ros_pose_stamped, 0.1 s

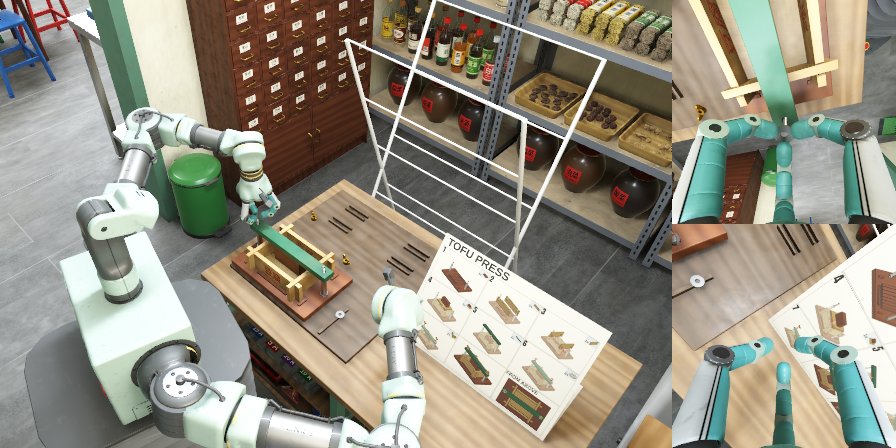R 572 -165 164, 44 34 -83, 67 -74 5, 29, tips 0 -22 146, 19 11 147, -19 11 147. L 423 333 152, 2 0 -100, -86 -51 -2, 17, tips 0 17 132, 14 -8 133, -15 -8 132. Base. Camera 17 -775 1243, 37 62 -69, 86 -51 1
right_pose: {position: {x: 0.5724, y: -0.1648, z: 0.1636}, orientation: {x: -0.890, y: -0.349, z: -0.282, w: 0.082}}
right_gripper: {position: 0.0286}
right_thumb: {thumb_x: 0.0000, thumb_y: -0.0224, thumb_z: 0.1464}
right_index: {index_x: 0.0195, index_y: 0.0111, index_z: 0.1468}
right_middle: {middle_x: -0.0194, middle_y: 0.0108, middle_z: 0.1467}
left_pose: {position: {x: 0.4234, y: 0.3333, z: 0.1522}, orientation: {x: -0.869, y: 0.494, z: -0.006, w: 0.005}}
left_gripper: {position: 0.0175}
left_thumb: {thumb_x: 0.0000, thumb_y: 0.0169, thumb_z: 0.1321}
left_index: {index_x: 0.0143, index_y: -0.0077, index_z: 0.1326}
left_middle: {middle_x: -0.0149, middle_y: -0.0082, middle_z: 0.1323}
base: {forward: 0.0000, left: 0.0000, turn_left: 0.000}

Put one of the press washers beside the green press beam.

right_pose: {position: {x: 0.5719, y: -0.1651, z: 0.1640}, orientation: {x: -0.889, y: -0.349, z: -0.284, w: 0.083}}
right_gripper: {position: 0.0285}
right_index: {index_x: 0.0198, index_y: 0.0107, index_z: 0.1462}
right_middle: {middle_x: -0.0193, middle_y: 0.0103, middle_z: 0.1465}
left_pose: {position: {x: 0.4228, y: 0.3328, z: 0.1493}, orientation: {x: -0.869, y: 0.494, z: -0.006, w: 0.005}}
left_gripper: {position: 0.0024}
left_thumb: {thumb_x: 0.0000, thumb_y: 0.0149, thumb_z: 0.1308}
left_index: {index_x: 0.0093, index_y: -0.0053, index_z: 0.1293}
left_middle: {middle_x: -0.0098, middle_y: -0.0059, middle_z: 0.1291}
base: {forward: 0.0001, left: 0.0000, turn_left: 0.000}
